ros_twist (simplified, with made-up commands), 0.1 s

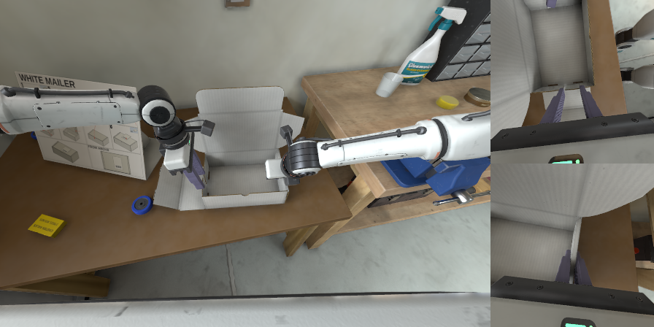R 500 -125 30, 43 1 -90, 7 -100 2, 9. L 456 126 88, 0 -14 -99, -100 -8 1, 39. Base. Head -1 53. Camera 143 -2 570, 60 -1 -80, -2 -100 0

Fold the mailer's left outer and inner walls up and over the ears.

right_twist: {linear: {x: 0.000, y: 0.000, z: 0.000}, angular: {x: 0.00, y: 0.00, z: 0.00}}
right_gripper: {position: 0.000}
left_twist: {linear: {x: -0.024, y: 0.042, z: 0.099}, angular: {x: 0.04, y: -0.01, z: 0.26}}
left_gripper: {position: 0.000}
cmd_vel: {linear: {x: 0.000, y: 0.000}, angular: {z: 0.00}}
head: {pan: 0.00, tilt: 0.00}
